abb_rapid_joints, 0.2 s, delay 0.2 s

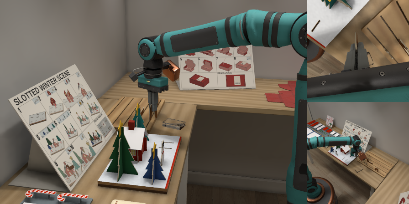R joints 14 -1 106 0 75 92, 620 -137 110, -1 0 -100, 96 -28 -1, 3. Base. Camera 104 933 548, 41 -85 -33, -90 -43 0
MoveAbsJ [13.8,-1.1,106.3,0.2,75.0,92.1], vmax, fine, tool0;
g_MoveTo 2.7;
Set_base [0.0,0.0,0.0];

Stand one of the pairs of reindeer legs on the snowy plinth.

MoveAbsJ [12.2,-6.2,111.4,0.6,75.6,114.1], vmax, fine, tool0;
g_MoveTo 0.1;
Set_base [-0.1,0.2,0.0];
